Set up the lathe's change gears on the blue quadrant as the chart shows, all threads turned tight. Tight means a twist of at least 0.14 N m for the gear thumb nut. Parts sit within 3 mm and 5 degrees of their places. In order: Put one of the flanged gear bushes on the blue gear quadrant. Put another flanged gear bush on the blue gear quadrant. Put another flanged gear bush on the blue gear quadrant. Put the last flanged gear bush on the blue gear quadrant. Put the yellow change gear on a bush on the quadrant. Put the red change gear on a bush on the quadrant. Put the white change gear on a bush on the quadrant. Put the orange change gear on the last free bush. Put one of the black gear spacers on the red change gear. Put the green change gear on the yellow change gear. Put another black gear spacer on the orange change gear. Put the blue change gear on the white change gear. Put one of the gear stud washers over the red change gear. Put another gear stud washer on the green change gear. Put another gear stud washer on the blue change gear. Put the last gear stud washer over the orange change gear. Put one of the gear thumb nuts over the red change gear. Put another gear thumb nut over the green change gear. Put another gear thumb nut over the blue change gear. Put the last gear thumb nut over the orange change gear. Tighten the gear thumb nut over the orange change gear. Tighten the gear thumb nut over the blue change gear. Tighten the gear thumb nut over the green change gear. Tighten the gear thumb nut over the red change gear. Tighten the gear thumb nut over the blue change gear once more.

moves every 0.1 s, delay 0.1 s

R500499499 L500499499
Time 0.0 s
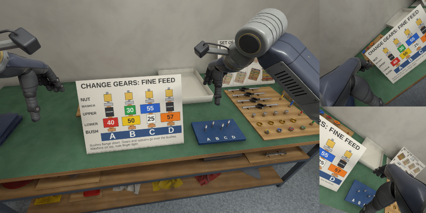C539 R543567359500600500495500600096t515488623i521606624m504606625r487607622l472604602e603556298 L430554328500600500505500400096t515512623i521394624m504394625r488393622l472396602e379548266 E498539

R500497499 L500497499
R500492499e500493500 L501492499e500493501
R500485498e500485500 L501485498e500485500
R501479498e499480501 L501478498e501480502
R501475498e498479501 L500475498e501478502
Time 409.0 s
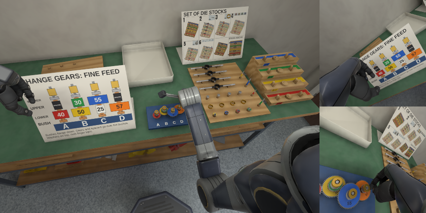C554 R528650364501600501520499598000t508553616i517549622m506545568r490541559l479540553e543626267 L414578312499600500525500403014t515473624i515433626m507456574r490460566l479461559e372547227 E486554

Rt502472505i499519505r500500504l500499504
Rt500471506i492522505m500500505
Rt501482504i494516502m500500504r500500502l500500502
Ri497504499r500500502l500500502
Rt501499502i499499499r500500502
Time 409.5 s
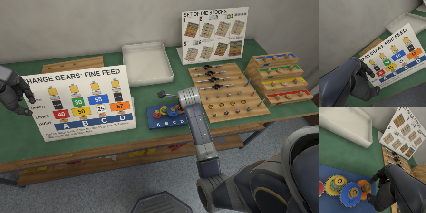C554 R528650364501600501519499598018t513524622i517571628m506544574r490541563l478539558e543626267 L414578312500600500525500403014t515473624i515433626m507456574r490460566l479461559e373547227 E486554

Rt501501501r500500502l501500502
Rr500500502
R500500499500498500500
R496500498499486501500i499499500
R492501497499472501500t501501501
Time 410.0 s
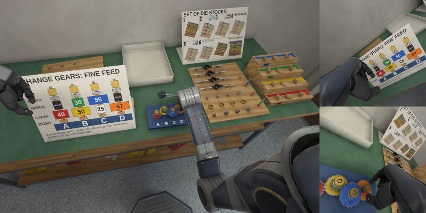C554 R527650364501600501515499599017t514525623i516569627m506544574r490541566l479539560e543626267 L414578312500600500525500403014t515473624i515433626m507456574r490460566l479461559e372547227 E486554

R495500498499462501500
R499500499500457501500i499500500
R501499500500459501500
R501499500501465501500
R501499499501479501500
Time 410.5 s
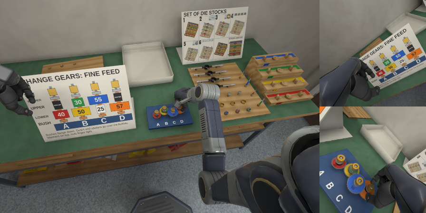C554 R525650364500600500448500585016t515526624i515569627m506544574r490541566l479539560e544626270 L414578312500600500525500403014t515473624i515433626m507456574r490460566l479461559e372547227 E486554

R501499499
R501499499500499500500
hold
hold
hold
hold
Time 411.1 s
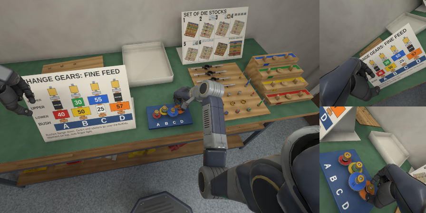C554 R525650364500600500437500578016t515526624i515569627m506544574r490541566l479539560e544625273 L414578312500600500525500403014t515473624i515433626m507456574r490460566l479461559e372547227 E486554

hold
R500500499
hold
R500500499
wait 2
Rt500502500i501491500
Rt500504500i501490500
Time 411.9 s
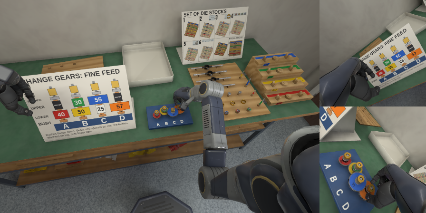C554 R525650364500600500437500578016t515526624i515569627m506544574r490541566l479539560e544625273 L414578312500600500525500403014t515473624i515433626m507456574r490460566l479461559e372547227 E486554

Rt500504500i501489500
Rt500504500
Rt500504500i500495499
Rt501504499i502487497
Rt502516495i504474491m500500497r500500498l500500498
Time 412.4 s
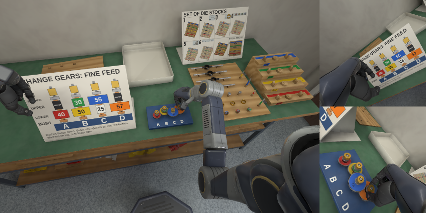C554 R525650364500600500437500578008t515530625i515561628m506544574r490541566l479539560e544625273 L414578312500600500525500403014t515473624i515433626m507456574r490460566l479461559e372547227 E486554

Rt503527489i507464483r500500497l500500497
Rt503531487i506461480m500500497r500500497l501500497
Rm500500497r500500497l501500497
Rm500500497r500500497
Rm500500497r500500497l500500498
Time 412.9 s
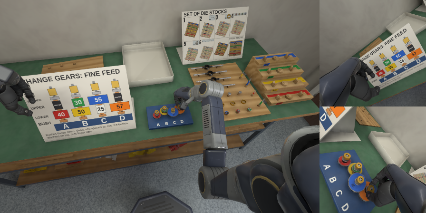C554 R525650364500600500437499578006t515531624i516558627m506544570r490540562l479539556e544625273 L414578312500600500525500403014t515473624i515433626m507456574r490460566l479461559e372547227 E486554

Rm500500497r500500497l500500498
R502500498499506500500
R502500498499513499500m501500497r500501497l500501498
R502500498500516499500
R502499498500516500500t505531486m500500497
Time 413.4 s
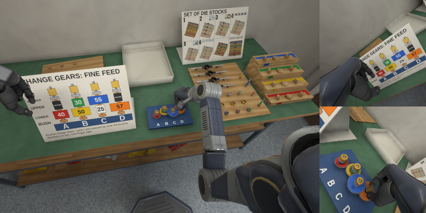C554 R525650364500600500447500585006t513531624i516558627m506544565r491541558l479540553e544626272 L414578312500600500525500403014t515473624i515433626m507456574r490460566l479461559e372547227 E486554

R502499498500516500500t507531487m500501498r499501499l500501499
R503500499500516499500
R503500498500516499500
R503499498500517500500t510531487r500501499l500501499
R503499498500517500500
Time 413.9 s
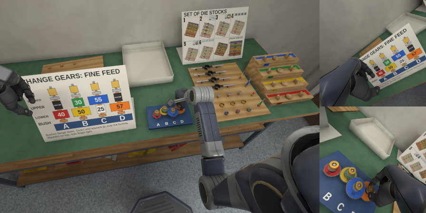C554 R524650364500600500474500597005t509531624i517558627m507545563r490542557l478541552e544626268 L414578312500600500525500403014t515473624i515433626m507456574r490460566l479461559e372547227 E486554

R503500499500517499500t513530487i506463481
R504499498500517499500t515530487r500501500
R504499498499517500500
R505500499499517500500t515531486i506464481
R505500499500517499500
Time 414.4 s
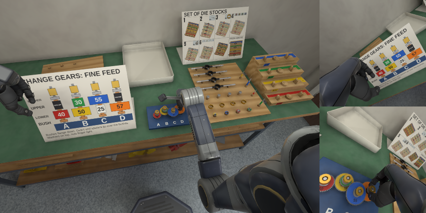C554 R524650364499600500504500600005t509531623i517557627m507545563r490543556l478542551e544626267 L414578312500600500525500403014t515473624i515433626m507456574r490460566l479461559e373547227 E486554

R505500498500512499500
hold
Rt515531487i506465482
hold
R502499499500500500500
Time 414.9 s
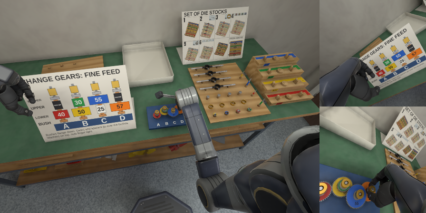C554 R524650364499600501516499599004t516532624i517557627m507545563r490543556l478542551e543626267 L414578312500600500525500403014t515473624i515433626m507456574r490460566l479461559e373547227 E486554

Rt496520491i507465481
Rt494512495i507466481
hold
R503499494t496512494
Rt495507497i506472486m500500501r500499501l500500501
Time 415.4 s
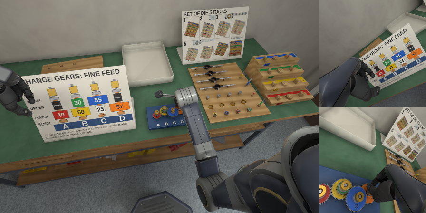C554 R524650365499600501516499599000t525549619i517552626m507545563r490543556l478542551e543626267 L414578311500600500525500403014t515473624i515433626m507456574r490460566l479461559e373547226 E486554

Rt492494502i502491495m500499505r500500503l500500503
Rt490480505i498514501m500499507r500498508l500499505
Rt491477505i498518501r500498505l501498506
Rt490476505i498516500m500500503r500499503l501498505
Rt489481503i499506499m500500502r500500502
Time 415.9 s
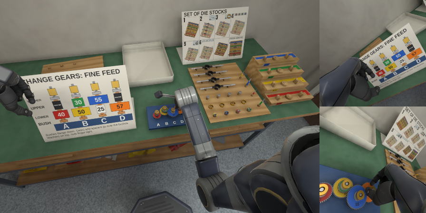C554 R524650364500600501516499599008t520532623i515566627m507544570r490541563l478540557e543626268 L414578311500600500525500403014t515473624i515433626m507456574r490460566l479461559e373547227 E486554

Rt496494501m499500502
Rt500501500i500499500m499500502r500500502l500500501
Rt502504500m500500502
Rm500500502r500499501
Rr500499501
